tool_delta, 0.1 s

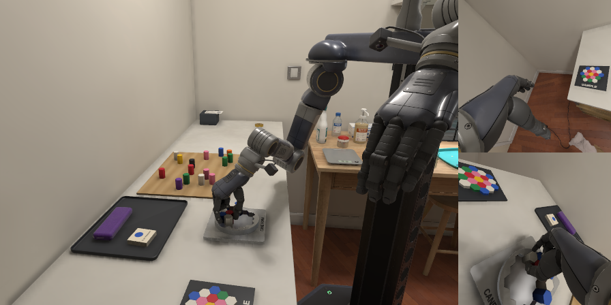R -8 473 756, 0 100 0, -93 0 -37, 19, tips 15 23 124, 16 70 126, 7 44 67, -10 42 58, -22 41 53. L 214 169 373, 0 100 0, 79 0 62, 96, tips 15 12 123, 21 -106 124, 4 -106 125, -13 -107 122, -28 -104 102. Base. Camera 522, 0 34 94, 100 1 0

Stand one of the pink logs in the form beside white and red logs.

R500500500500500500501t500500500i500501500m499500506r500499503l500500503 L500500500500500500500 B500500500
